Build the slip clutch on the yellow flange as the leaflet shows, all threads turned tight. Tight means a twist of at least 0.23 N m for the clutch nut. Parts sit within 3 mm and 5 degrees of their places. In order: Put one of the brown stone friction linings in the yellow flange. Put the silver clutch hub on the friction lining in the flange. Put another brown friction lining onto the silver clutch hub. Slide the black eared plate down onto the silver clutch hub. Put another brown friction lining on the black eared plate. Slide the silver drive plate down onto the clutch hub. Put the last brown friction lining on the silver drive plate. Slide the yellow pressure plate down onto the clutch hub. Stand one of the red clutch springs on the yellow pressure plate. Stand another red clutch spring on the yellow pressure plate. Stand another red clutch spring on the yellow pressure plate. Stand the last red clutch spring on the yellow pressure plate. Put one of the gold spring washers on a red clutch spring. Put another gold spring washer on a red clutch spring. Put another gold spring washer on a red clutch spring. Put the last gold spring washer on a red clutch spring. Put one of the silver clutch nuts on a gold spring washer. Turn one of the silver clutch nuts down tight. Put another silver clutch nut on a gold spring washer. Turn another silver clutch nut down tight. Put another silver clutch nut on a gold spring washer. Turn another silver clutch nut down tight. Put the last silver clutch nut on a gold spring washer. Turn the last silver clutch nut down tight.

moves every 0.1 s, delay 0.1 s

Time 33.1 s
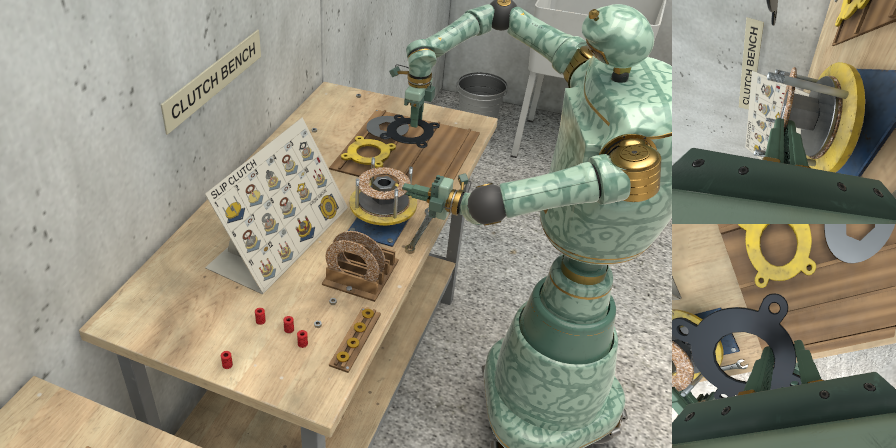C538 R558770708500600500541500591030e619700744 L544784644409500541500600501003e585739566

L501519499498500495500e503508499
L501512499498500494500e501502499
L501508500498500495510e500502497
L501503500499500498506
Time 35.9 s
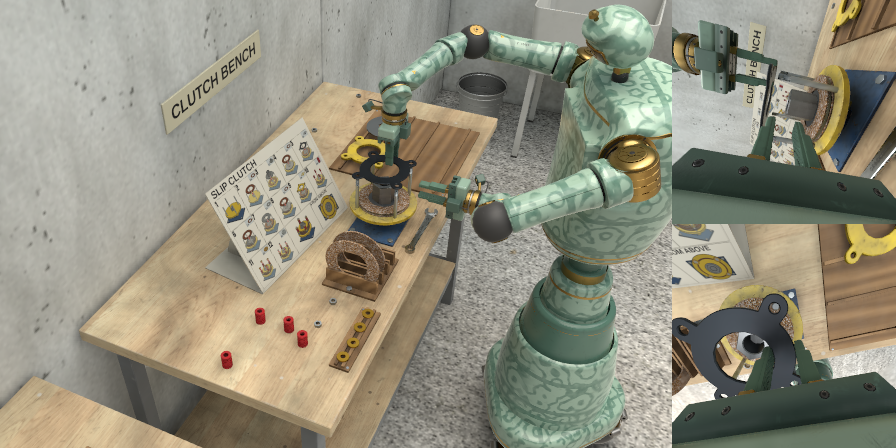C538 R537772661500600500541500591030e593703705 L554778639409500541500600500025e586742557

hold
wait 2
R501501499
R501504499
R501505500
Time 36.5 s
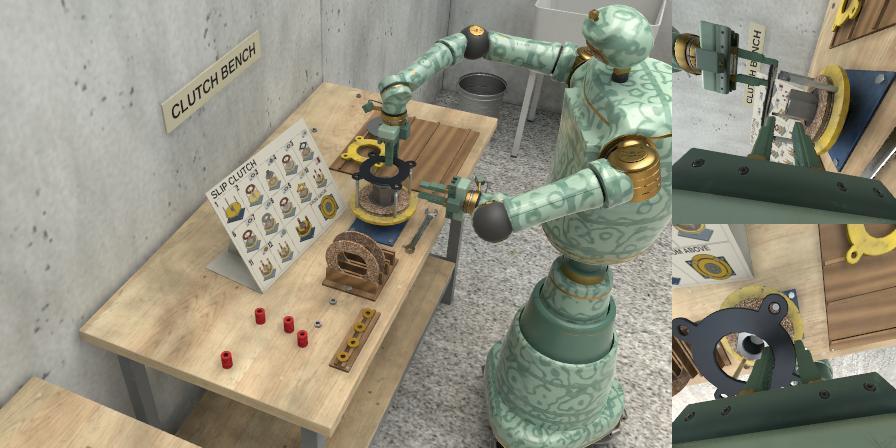C538 R537773661501600500541500591030e593704705 L554778639409500541500600500025e586742557

R501503500
R501503500 L497499502
R501504499 L493499503
R501506500 L488499506
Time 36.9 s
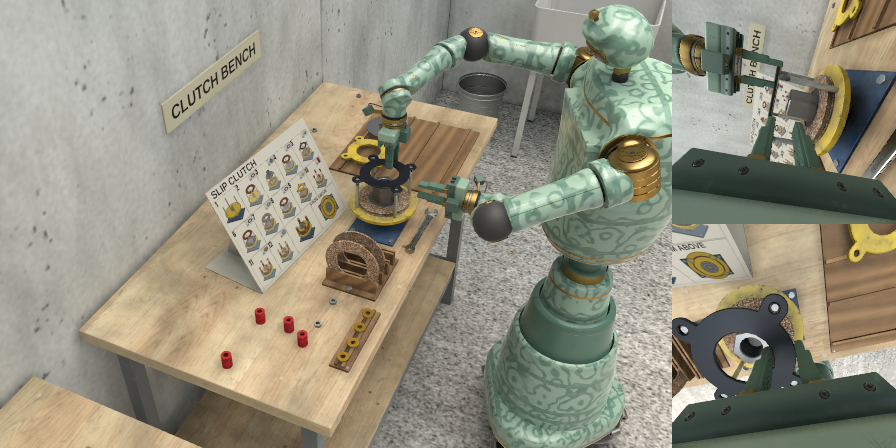C538 R537776661501600500541500591030e593706705 L553778640409500541500600501025e586741558

R501508500 L484500507
R500509500 L483499508e497491511
R500509500 L484499508
R501505499 L487499507
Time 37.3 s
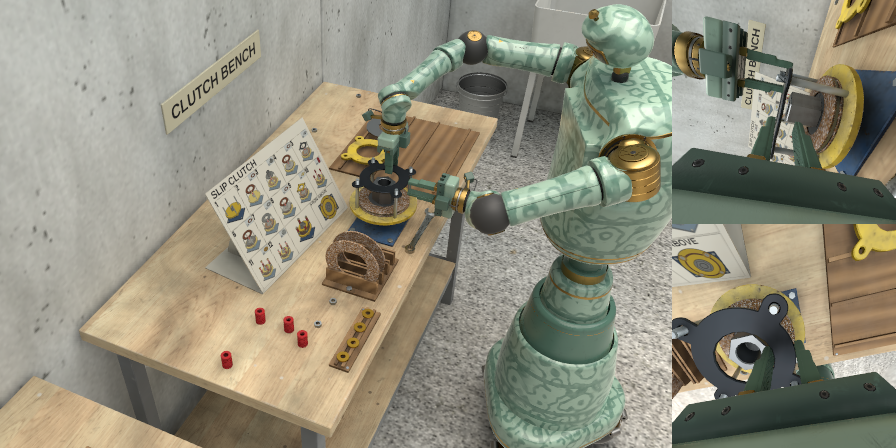C538 R537780661501600500541499591030e592708705 L545778643409500541500600501025e585738562

L490500504
L496499502
hold
L501499500
